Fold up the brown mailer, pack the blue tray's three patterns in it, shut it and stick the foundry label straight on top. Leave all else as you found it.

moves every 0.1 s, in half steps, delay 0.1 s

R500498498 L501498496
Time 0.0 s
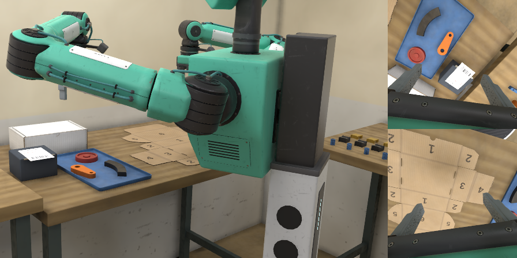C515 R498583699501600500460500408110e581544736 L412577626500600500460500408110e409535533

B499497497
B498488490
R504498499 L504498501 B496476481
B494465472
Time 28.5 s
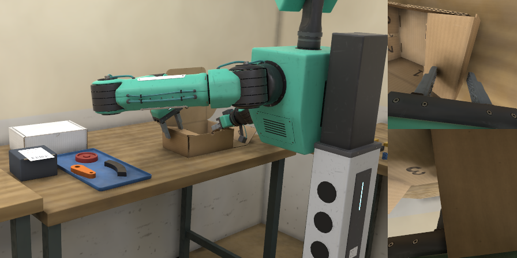C515 R527630749442549565426501433002e606558780 L489627711522594525428533439054e442569611

L498532502479494553500e514468594
L492534499484494546493
L490546496493496529500
L491552494500500512476
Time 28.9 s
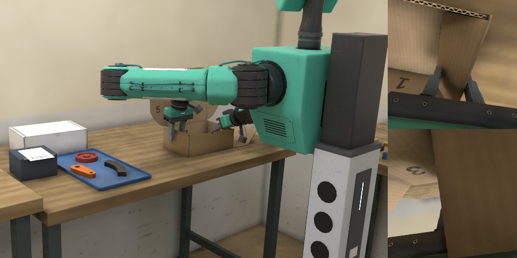C515 R527630749442549565426501433002e606558780 L488635711489598514425500434039e445565626

L486536487
L487520483500500498490
L492512488498500500482
L493506493
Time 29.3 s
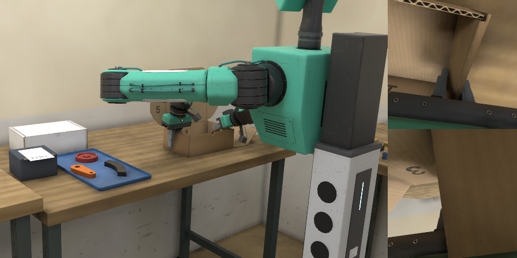C515 R527630749442549565426501433002e606558780 L485638709488598515424501435017e444567623

hold
L498502498500498500515
hold
hold
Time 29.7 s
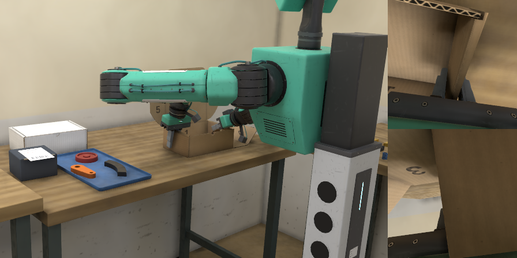C515 R527630749441549564426501432002e606558780 L485639709488598514425500434025e444567623

hold
L497498495501500506517
L486494489502496527500
L474490483503490551512
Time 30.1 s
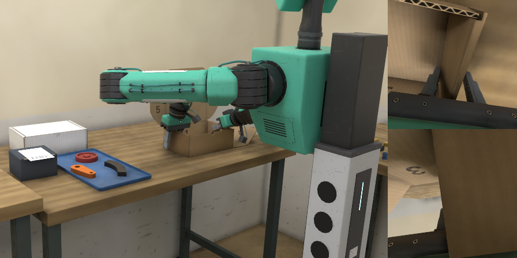C515 R527630749441549564427501432002e606558780 L483639708480597515426495433042e444566624

L475486479503482563500
L483488479504480562500
L492500486505486543500
L497516491508492526500
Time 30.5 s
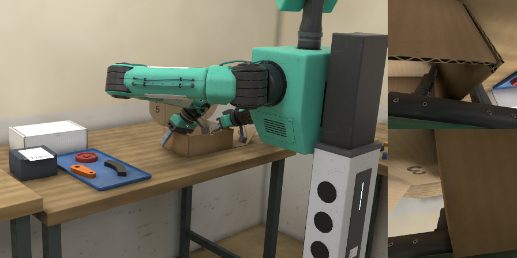C515 R526630749440548564427501431002e606558780 L480636705443581514440471425055e448564635

L501530494506496513500
L503536494
L503532494
hold
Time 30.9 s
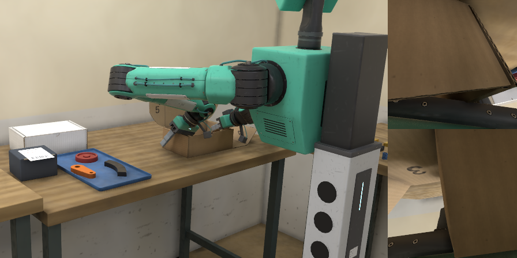C515 R526630749441549564427501432002e606558780 L480638705441579514442470424054e448566637

hold
hold
L506502501505502505496
R503504507508504503540 L511480508508506499482
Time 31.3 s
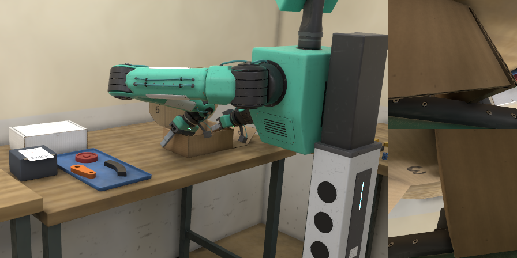C515 R526630749441549564427501432002e606558780 L481638705443581514441471425050e448565636

R503504507508504503540 L511478516517514487500
R508500503506504501540 L509488516523520473483
R526478478506502499519 L512500510523522470500
R546452455503502496497 L511502506521520475490
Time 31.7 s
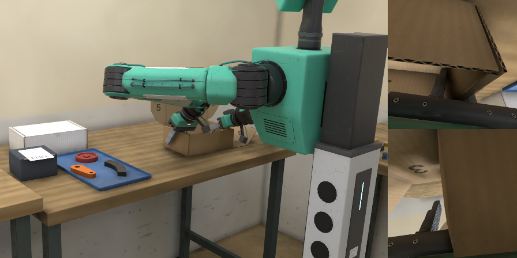C515 R529628747441548565427501432042e607558780 L483635709460586531428492431020e444565625

R547446463488504488500e519462505 L508502503513512486480
R535456486473504477495e541444507
R525472508465504470500e565438511
R521484522459502469491
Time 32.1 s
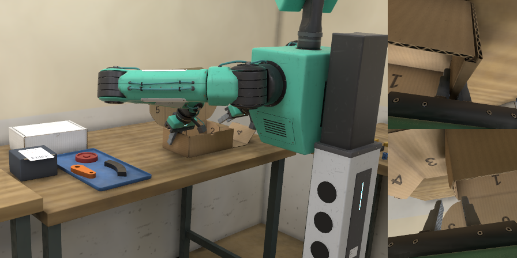C515 R537619743450566556425501433035e615548781 L484636709467587538425500434009e443566619

R523492530456500472500
R528498537455496476492
R531504542455494480500
R533506544453494480492e590490495
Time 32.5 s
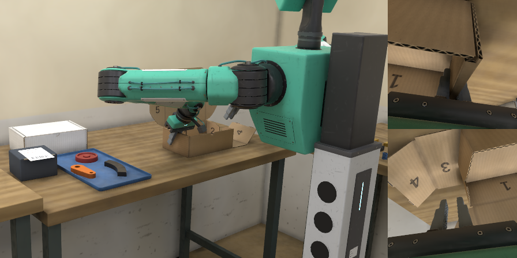C515 R542619751464589529426492433018e637543782 L484636709467587538425500434009e443566620

R535504547453496480500
R537504547454494482491
R546510552454494486500
R557516558457494491500
